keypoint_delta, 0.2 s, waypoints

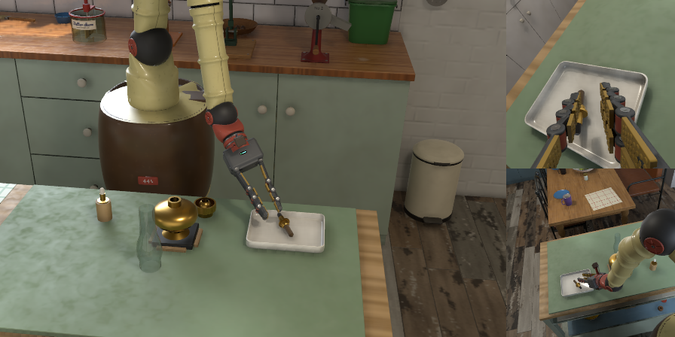R 60 835 1334, 46 61 -65, -89 30 -35, 27. Camera 914, 1 48 88, 100 -2 0

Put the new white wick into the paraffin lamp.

R507464490486531520484527524
